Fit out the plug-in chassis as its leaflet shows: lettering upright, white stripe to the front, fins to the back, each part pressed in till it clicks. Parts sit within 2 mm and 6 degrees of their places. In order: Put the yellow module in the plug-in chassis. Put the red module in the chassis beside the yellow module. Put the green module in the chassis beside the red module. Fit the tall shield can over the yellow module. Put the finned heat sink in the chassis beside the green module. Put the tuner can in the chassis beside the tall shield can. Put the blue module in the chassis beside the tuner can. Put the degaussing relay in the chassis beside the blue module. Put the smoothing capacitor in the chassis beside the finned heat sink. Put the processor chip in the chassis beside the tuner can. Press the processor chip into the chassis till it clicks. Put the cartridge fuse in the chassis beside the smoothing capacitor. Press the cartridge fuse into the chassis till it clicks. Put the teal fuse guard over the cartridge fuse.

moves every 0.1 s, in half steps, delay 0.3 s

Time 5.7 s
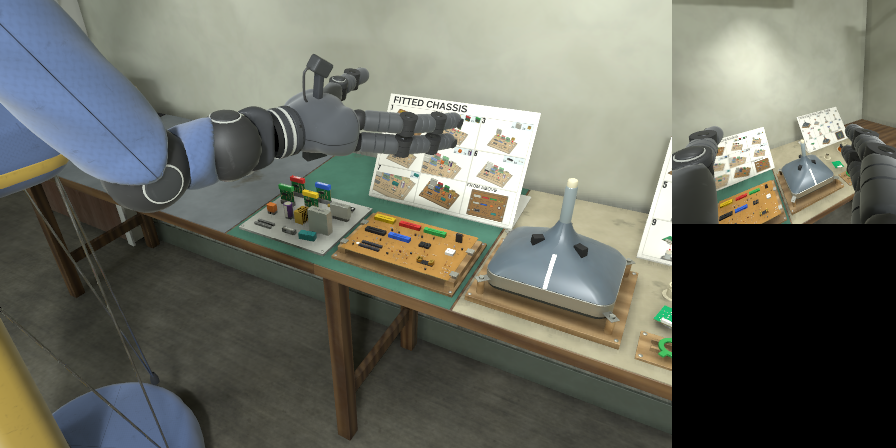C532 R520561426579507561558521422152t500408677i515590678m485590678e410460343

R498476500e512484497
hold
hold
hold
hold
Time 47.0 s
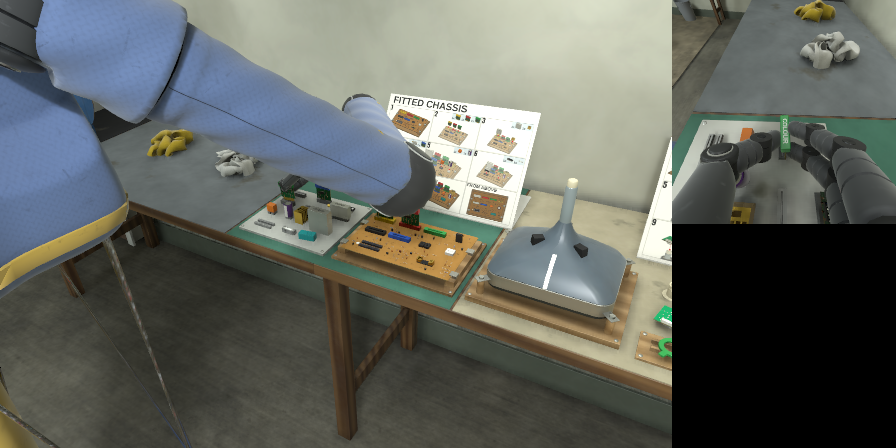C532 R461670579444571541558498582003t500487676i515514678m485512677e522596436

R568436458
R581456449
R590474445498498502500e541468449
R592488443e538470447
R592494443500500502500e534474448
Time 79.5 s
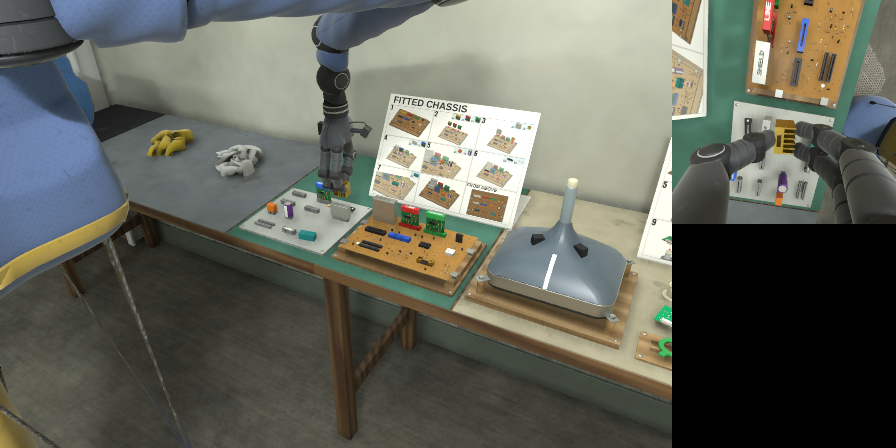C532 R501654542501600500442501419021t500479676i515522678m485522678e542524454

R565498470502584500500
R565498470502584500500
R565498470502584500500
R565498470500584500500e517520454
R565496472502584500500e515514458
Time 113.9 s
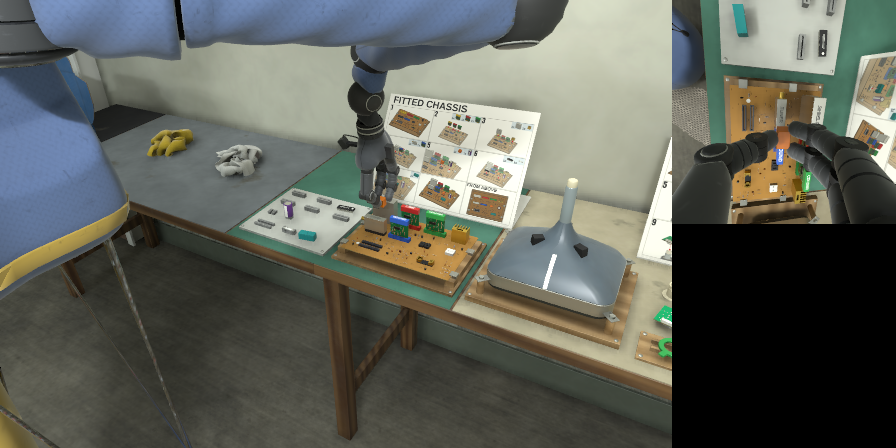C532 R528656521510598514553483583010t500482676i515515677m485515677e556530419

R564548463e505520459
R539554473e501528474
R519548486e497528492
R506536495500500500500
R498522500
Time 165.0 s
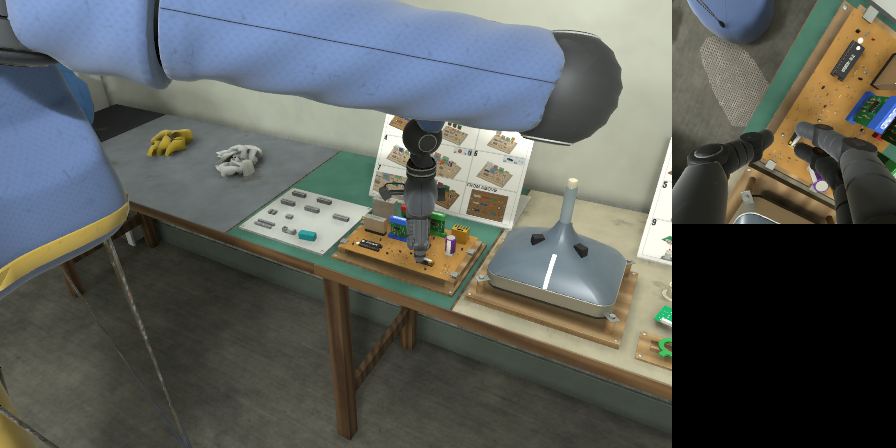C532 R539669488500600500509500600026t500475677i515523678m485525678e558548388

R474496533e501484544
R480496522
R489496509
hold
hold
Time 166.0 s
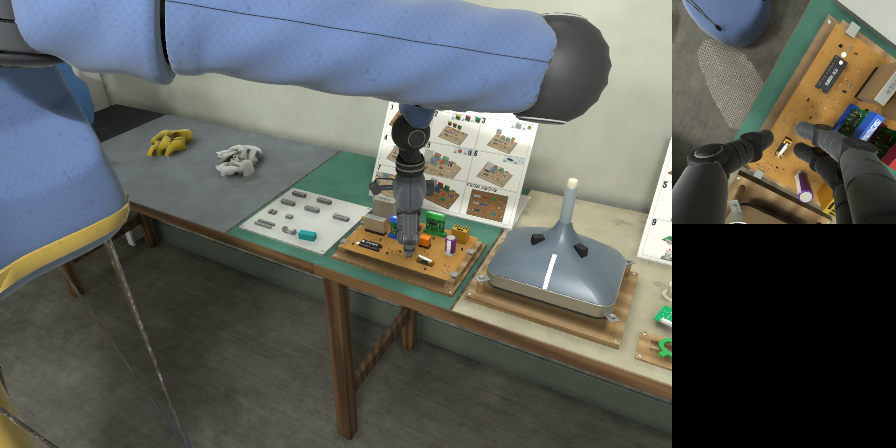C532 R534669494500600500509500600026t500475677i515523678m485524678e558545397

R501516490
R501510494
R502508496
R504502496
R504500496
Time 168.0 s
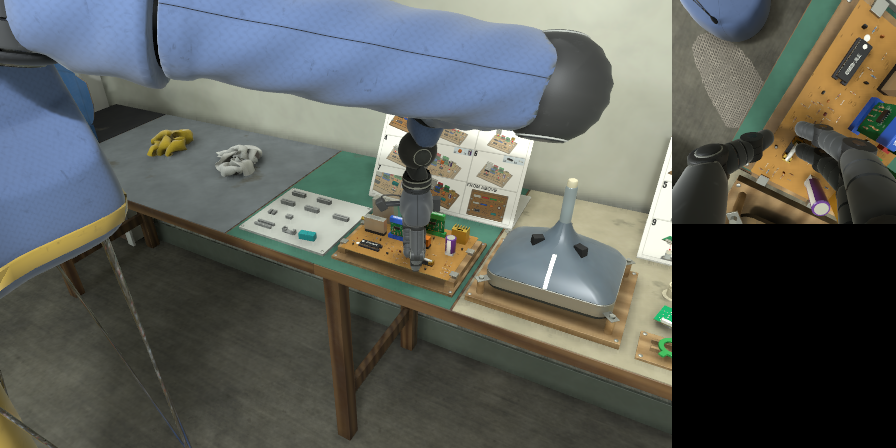C532 R537676490501600503508497600027t500475677i515523678m485526677e557549391

R501494488m500488500
R497482492e503484510
R494470499m500485498e504480514
R485466512m500485496
R479470527m500502499
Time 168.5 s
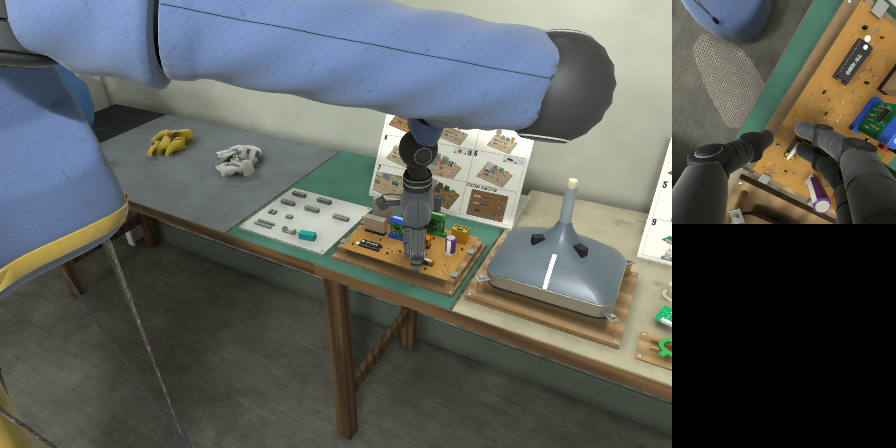C532 R538675489500600502509498600028t500475677i515523678m485527680e558548391

R479478529m500508500
R486488520m500509501
hold
hold
hold
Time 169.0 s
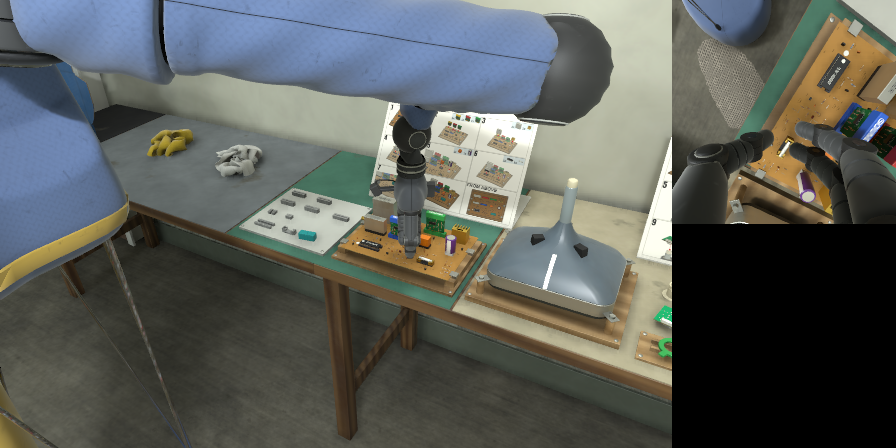C532 R534669494500600500509500600024t500475676i515523678m485521678e558545396

R496496500
hold
hold
hold
R489498505
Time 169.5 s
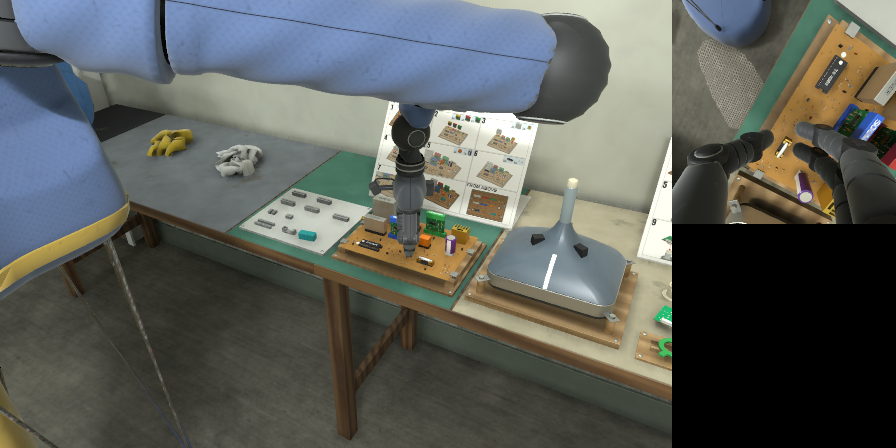C532 R534669494500600500509500600025t500475676i515523678m485523678e558545397

R479498510500502500500
R464498520500506500500
R453496530502506500500
R436498541502508498500
R425500549502510498500e487510562
R412500556502512498500e487488582
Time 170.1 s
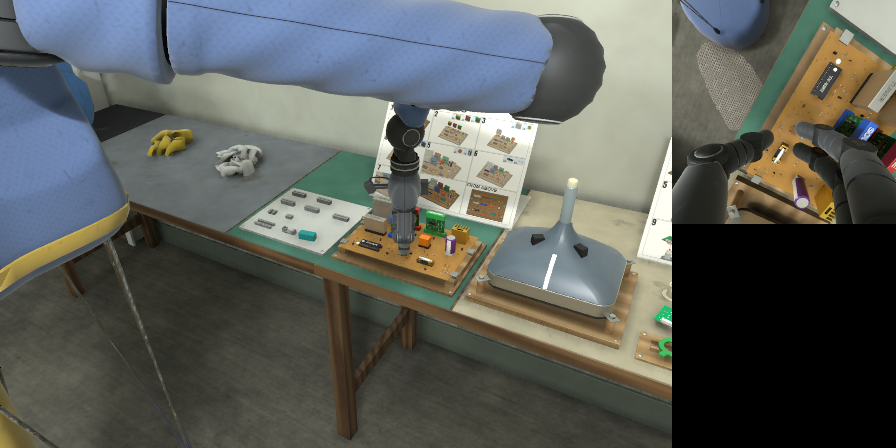C532 R528669498500600501512499599025t500475676i515523678m485523678e557547401

R412500558502512498500e483490584
R410502559502512500500e477510579
R410504557504512500500e472524572
R410506557504514500500e468526574
R408508557504514500500e464528575
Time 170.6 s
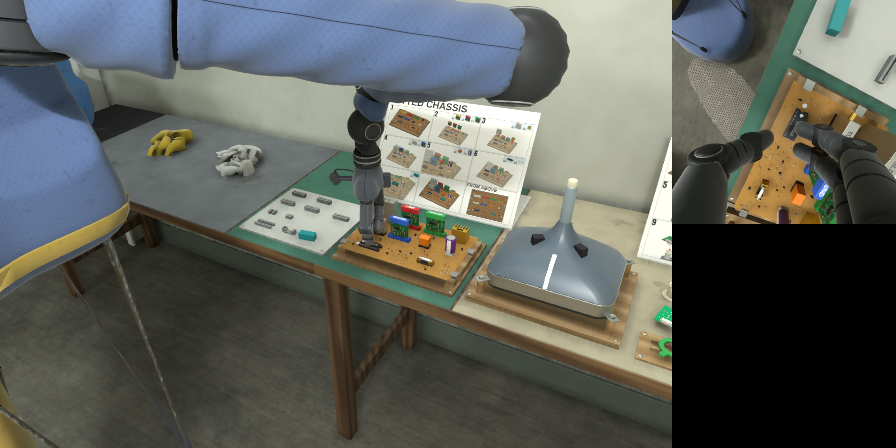C532 R509670511502600502521498598025t500475676i515523678m485523678e552548421

R410510557502512500500e460530575
R414512554502510500500e458530571
R425514547504510498500e461528561
R438514539504510498500e465526548
R457516525e475520531
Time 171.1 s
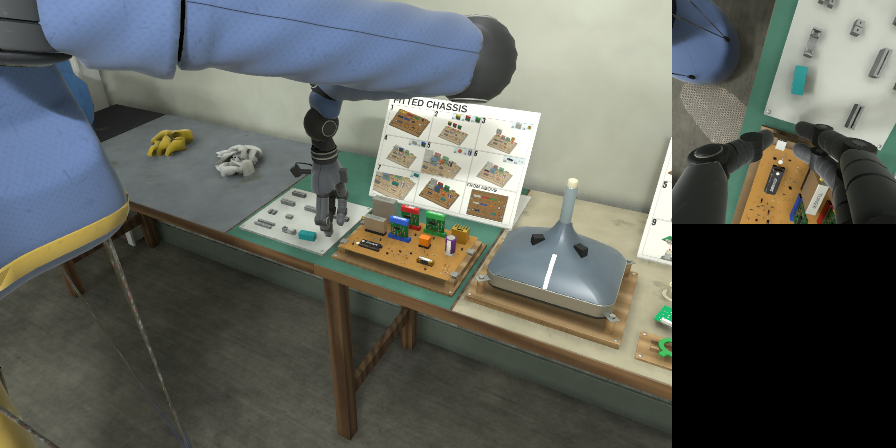C532 R486672526502600504532495595025t500475676i515523678m485523678e542555442

R470516518502504500500
R485512508
R492508503
hold
hold
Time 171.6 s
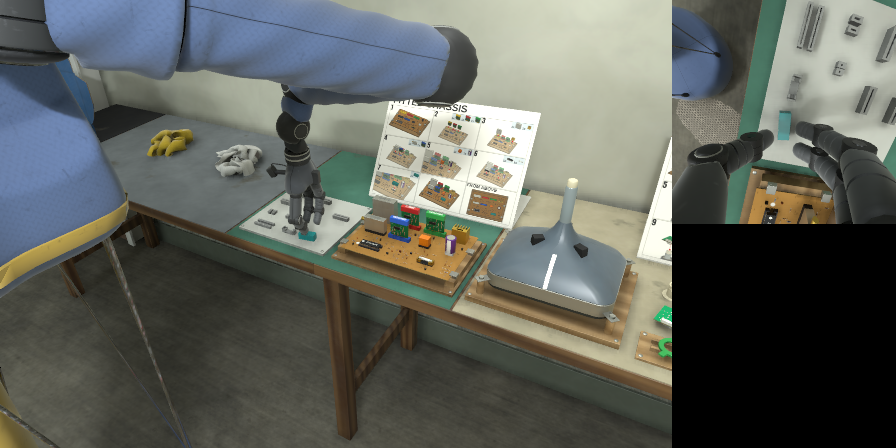C532 R474677534504600506538493592025t500475677i515523678m485523678e535560450

hold
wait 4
R496506500
R496514500
R496518500
R496518500
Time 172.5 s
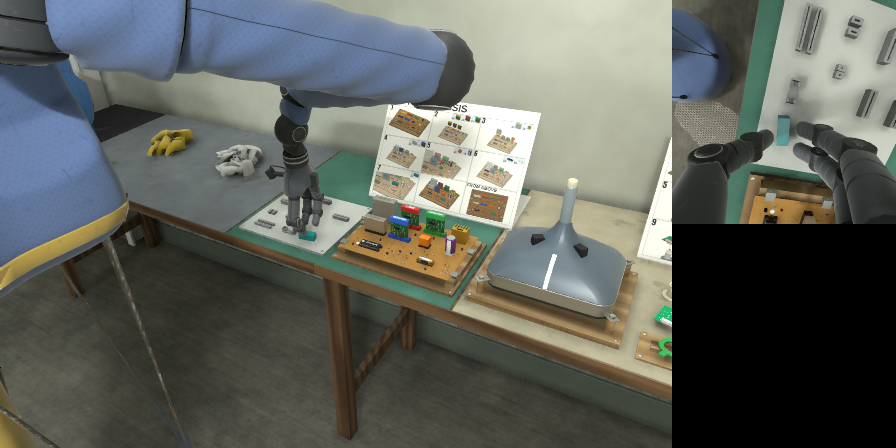C532 R474678534504600506538493592025t500475677i515523678m485523678e535560450

R498514500
R498506500
R498500500
hold
hold
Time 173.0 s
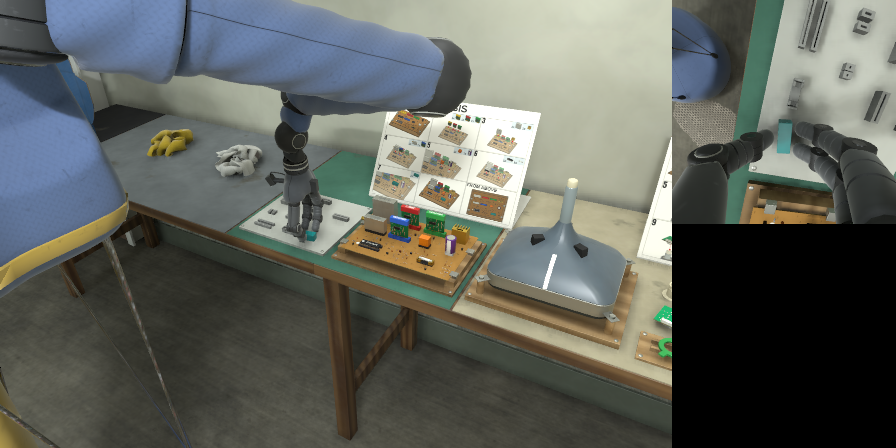C532 R474683534504600506538493592025t500475676i515523678m485523678e534563450

R498498500t500504500i500496500m500496500
R498500500t500505500
Rt500505500i500496500m500495500
R498500498t500505500i500496500m500495500
Rt500505500i500496500m500495500
R498496500t500501500i500500501m500499500
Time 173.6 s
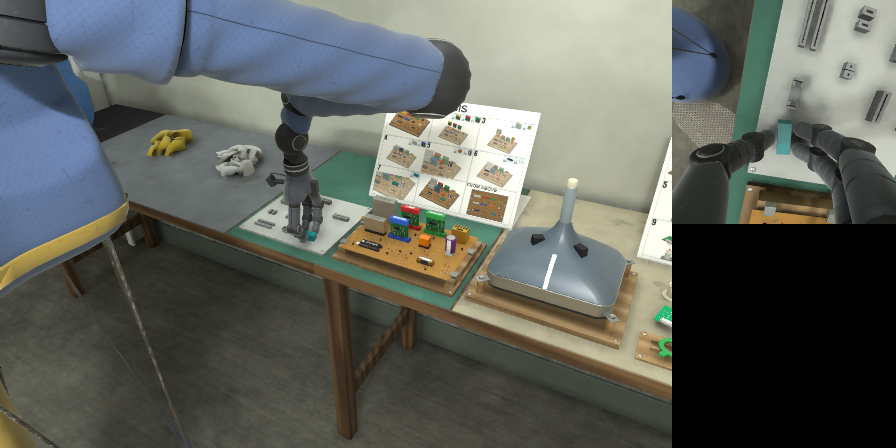C532 R473683534504600506538493592019t500479676i515520678m485520678e534563450

R498486500t500509496i500493497m500493497
R498474498500502500500t500518491i500486494m500486494
R506458495t500521490i500483493m500484493
R517448490500502500500i500485494e523462487
R539444475500504500500t500520491i500483494m500483493e538428480
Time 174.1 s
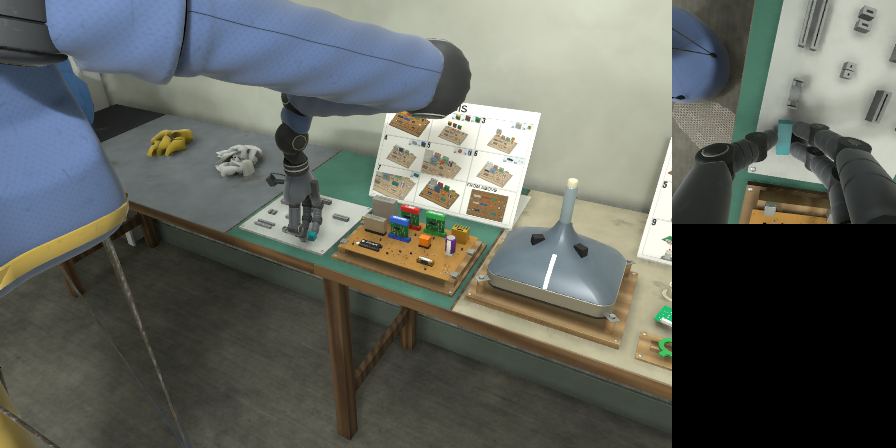C532 R474681534504600506539493592013t500482676i515518678m485517678e535562450

R564450461500506500500t500521490e548426458
R583466450500506500500i500483493e550450430
R590484443498506500500e545478416
R594494443498506500500e540484413
R594498443500508500500e538486409
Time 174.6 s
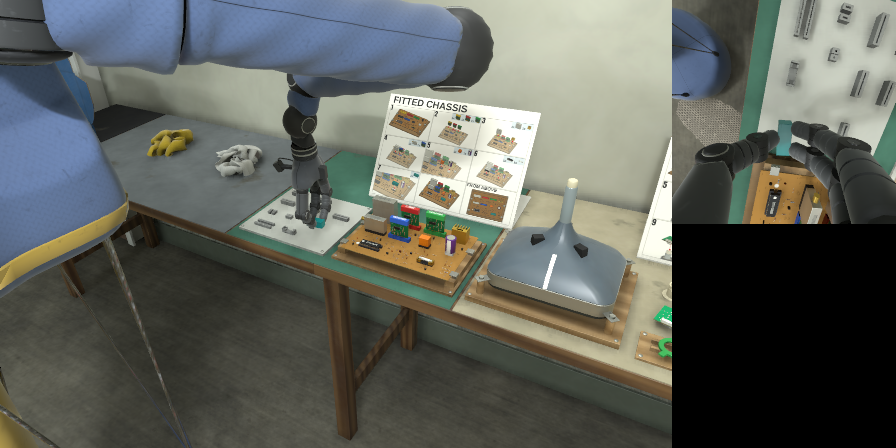C532 R486669526504600507542492590012t500483676i515518678m485517678e545548441

R594498443500508500500e532488412
R592498443500506500500e528486414
R594496443500506498500
R594496443500506498500
R594496443500506500500
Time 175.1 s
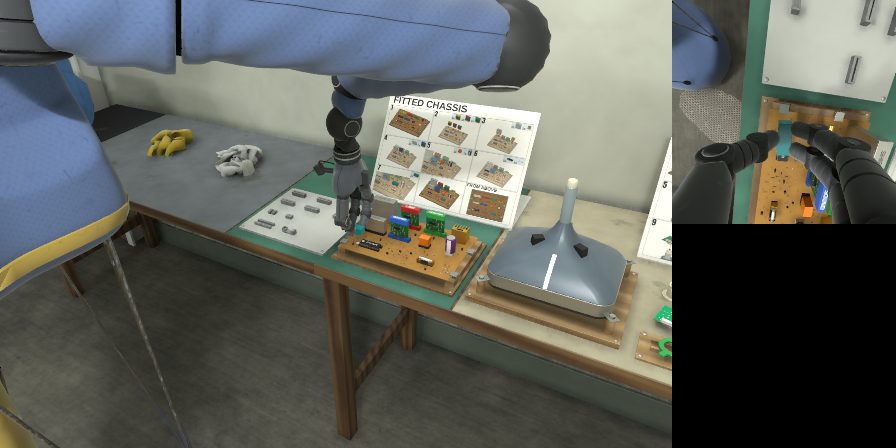C532 R512669511504600506548493588012t500483676i515518678m485517678e554544418

R590498445500506500500e515484424
R581500451500506498500e510492432
R568502460500506498500e505506441
R543512471
R526518483
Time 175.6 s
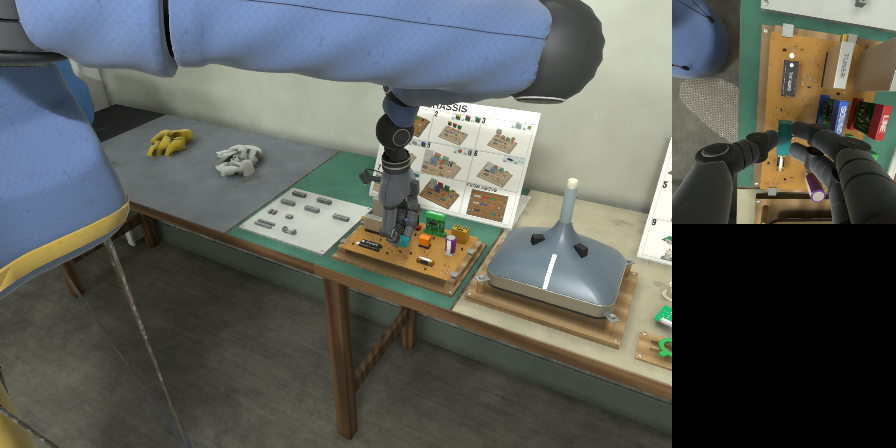C532 R534669498504600506552492585012t500483676i515518678m485517678e559540397

R509516493
R502510496
R498504498
hold
hold
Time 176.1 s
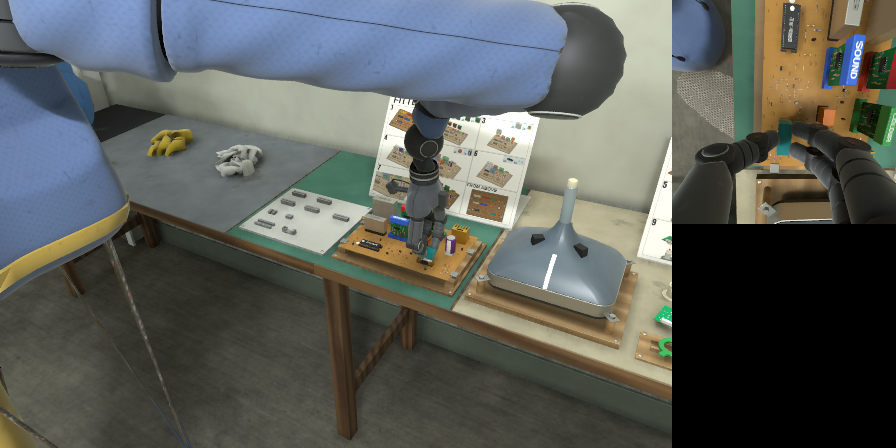C532 R543672493505600506554493584012t500483676i515518678m485517678e559543392

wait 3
Rt500520491
hold
hold
R498500502
R498502504502500498500
R498504502
R498504500
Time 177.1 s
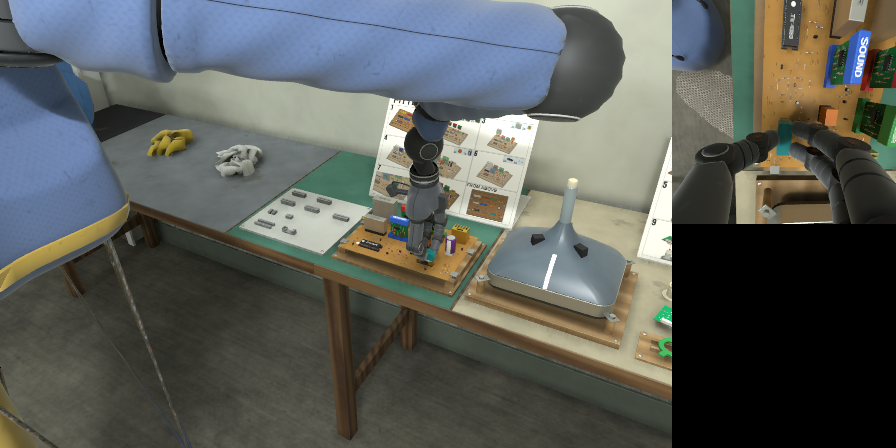C532 R543673493505600506554492584012t500483676i515517678m485517678e559543392

R496508498
R496510498
R496510500
R498510500
hold
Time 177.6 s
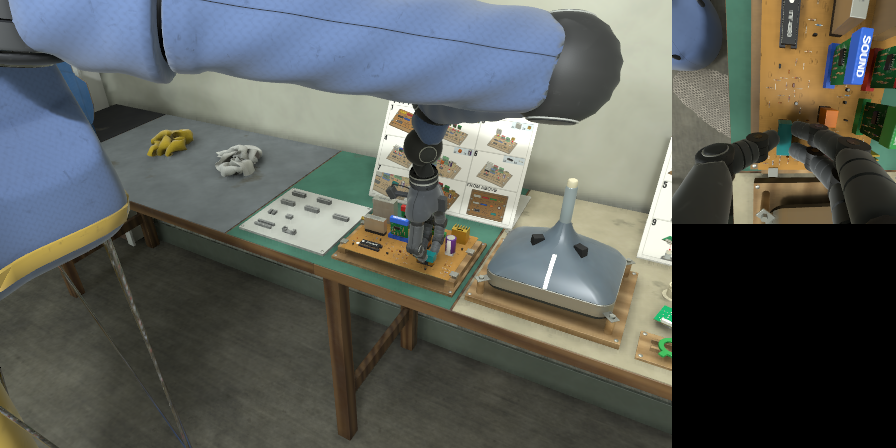C532 R543675493506600507554491584012t500483676i515517677m485517678e558545392

hold
hold
hold
hold
R496506500
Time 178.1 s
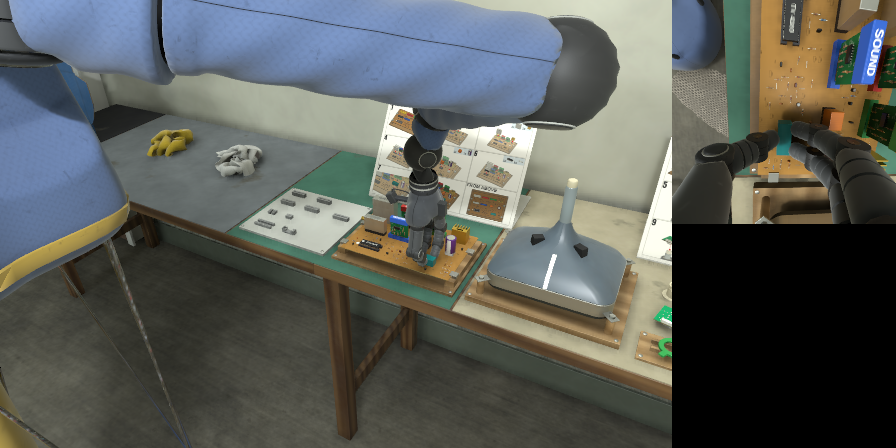C532 R543677493506600507554491584012t500483676i515517677m485517678e558546392

R496516500
R498520500
R498524500
R498524500t500522490m500482493
R498522500t500524489i500482493m500481492
R498512500t500525489i500481493m500480492
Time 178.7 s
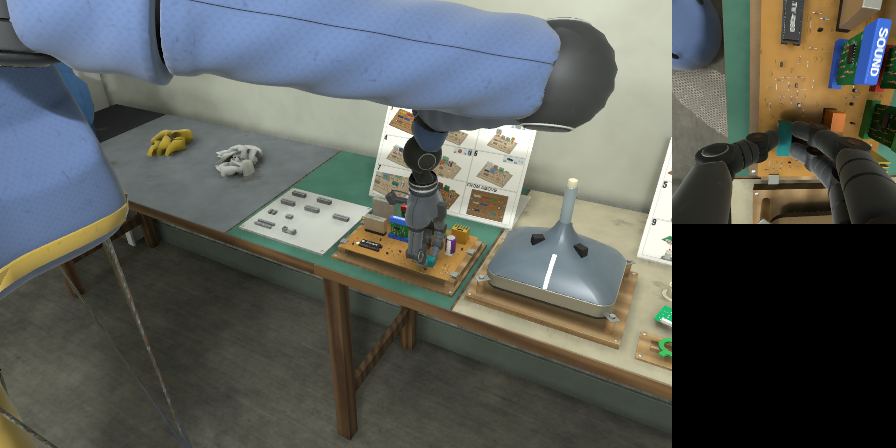C532 R543678493506600507553491584012t500483675i515517677m485517677e558547393

R498500500t500525488i500480492m500479492
R498494500e502494498
R498488500e502490498
hold
hold
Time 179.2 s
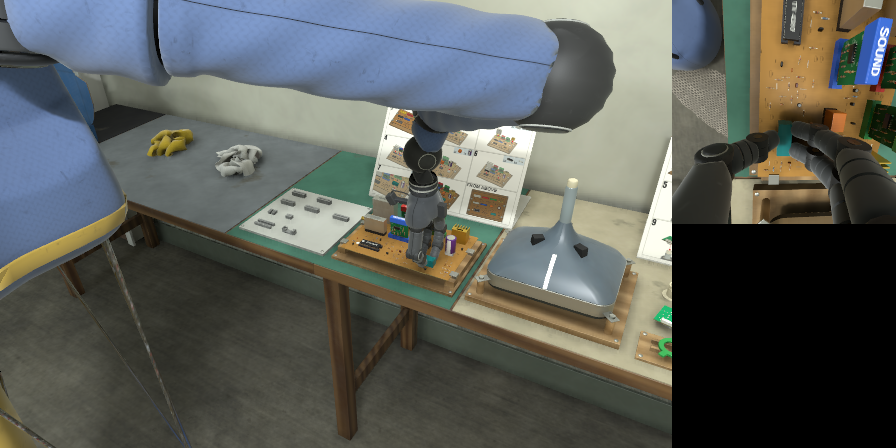C532 R543678493506600506553492584012t500483675i515517677m485517677e558546393

hold
R496494500t500519492i500486495m500485494
R496496500t500507497i500495498m500495498
R498496500t500499500i500501500m500501500
R498498500t500498500i500502500m500502500
Rt500497500i500503500m500503500
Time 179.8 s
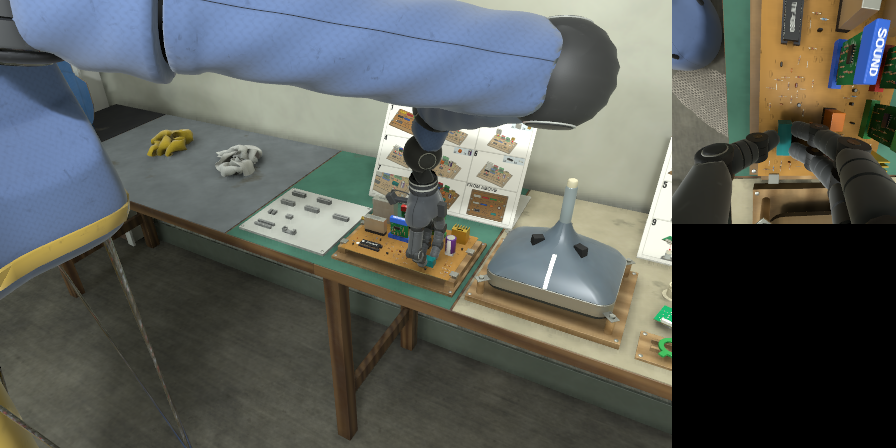C532 R543678493506600507553491584015t500481676i515519678m485518678e558545392

hold
Rt500498500
R496496500t500496500i500503500m500505500
R496486500t500487500i500512500m500513500
R498474500t500479500i500521500m500521500
R498458498t500474501i500526501m500526500
R498444498500500502500m500519500
R500424502503500512500i500511500e509466473
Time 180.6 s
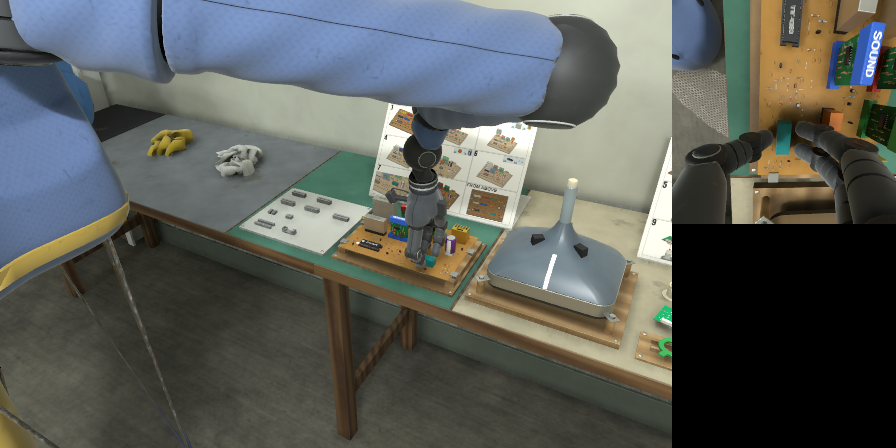C532 R543675493506600507554491584050t500463676i515535678m485535678e558545392

R501410506506498519500e510458463
R503402510509498523500e508460461
R504400520509498527500e505468469
R505406540509498529500e503476492
R505422558509498527500e502484514
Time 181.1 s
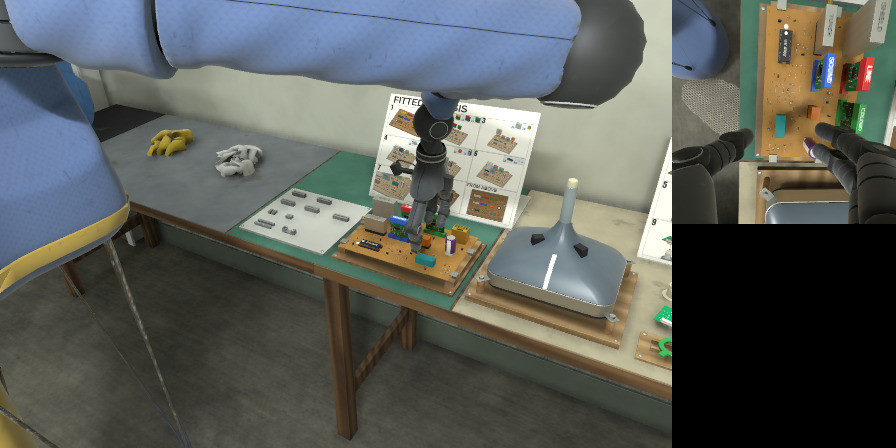C532 R543656494495599511554493584079t500449677i515550678m485550678e561535384

R506456570509500525500e500500536
R506484570506500521500e497510547
R504496554506500515500
R502496534505500507500
R499496512
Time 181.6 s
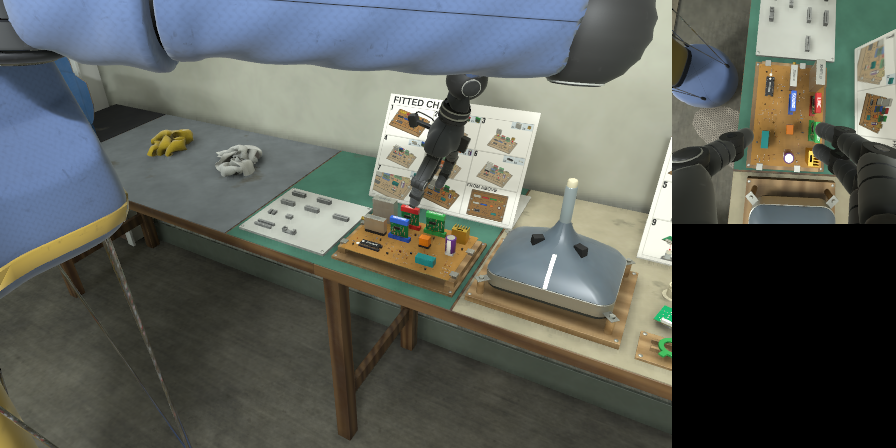C532 R545641509473594518554499584079t500449677i515550678m485550678e561532389

R496496502
hold
hold
hold
hold
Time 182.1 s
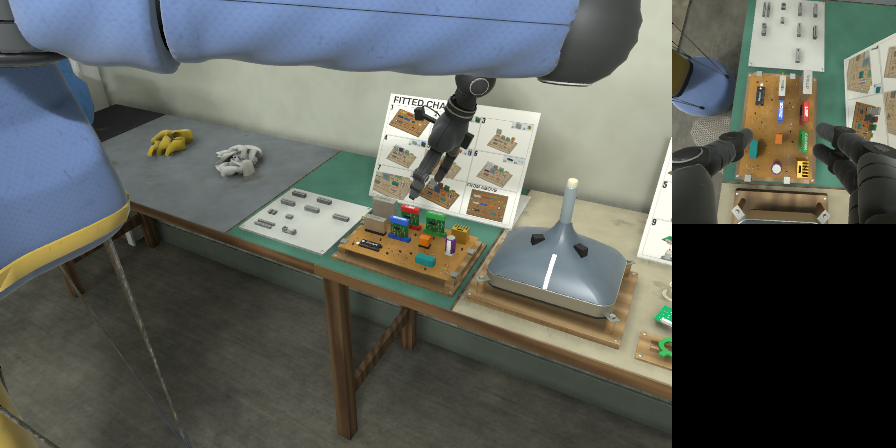C532 R545641513469593520554500584079t500449677i515550678m485550678e561533392

hold
hold
hold
hold
hold
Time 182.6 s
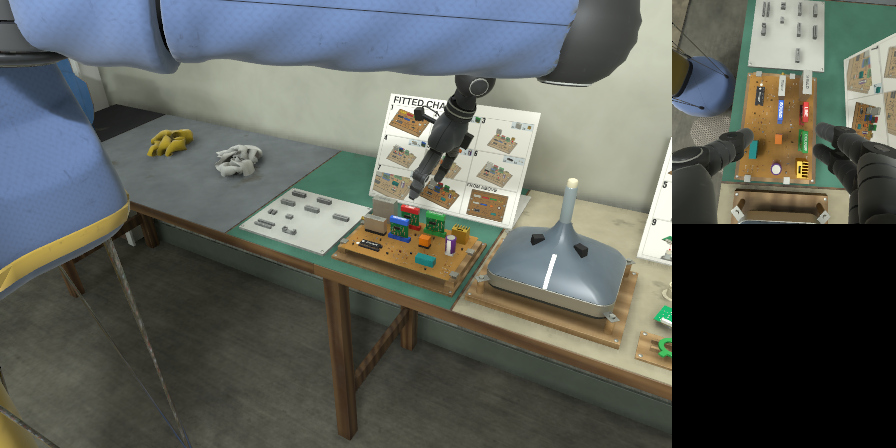C532 R545641513469593520554499584079t500449677i515550678m485550678e561533392

hold
hold
hold
hold
hold
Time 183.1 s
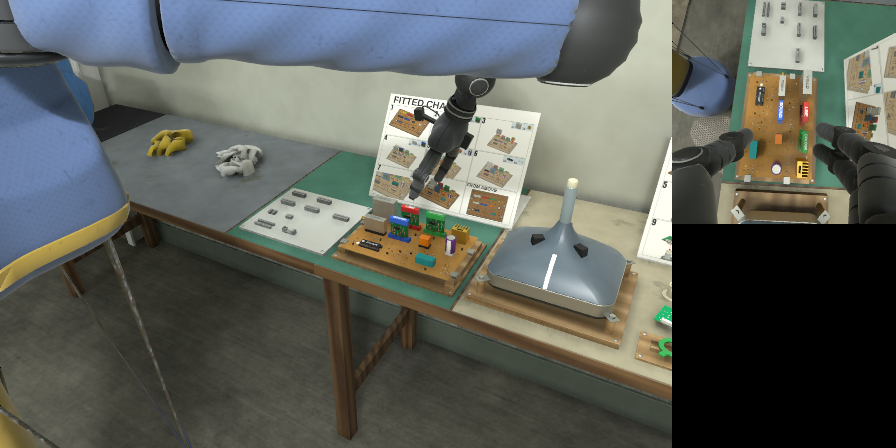C532 R545641513470593520554499584079t500449677i515550678m485550678e561533392

done
